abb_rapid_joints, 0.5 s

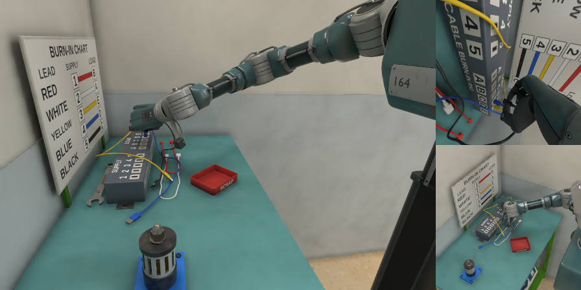R joints 52 57 -72 92 3 -73 24, 609 -434 920, 7 -86 -50, 99 11 -6, 2, tips 19 34 107, 18 57 108, 7 46 62, -10 43 55, -22 42 50. Torso joints 737. Base. Camera 516 367 1194, -17 -91 -39, -98 17 4
MoveAbsJ [52.4,57.0,-71.9,91.8,2.7,-73.1,23.6], vmax, fine, tool0;
g_MoveTo 2.1;
Set_thumb [19.4,33.9,107.1];
Set_index [18.4,56.5,108.2];
Set_middle [6.6,45.5,62.5];
Set_ring [-10.2,42.9,55.4];
Set_little [-22.2,41.6,50.2];
Set_torso [737.2];
Set_base [0.0,0.0,0.0];

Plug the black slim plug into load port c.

MoveAbsJ [51.1,51.5,-72.7,86.0,-4.1,-79.1,28.5], vmax, fine, tool0;
g_MoveTo 0.4;
Set_thumb [19.3,42.4,102.5];
Set_index [20.6,48.0,102.8];
Set_middle [6.6,45.5,62.4];
Set_ring [-10.7,42.4,55.8];
Set_little [-21.7,41.6,50.6];
Set_base [-0.1,0.1,0.0];
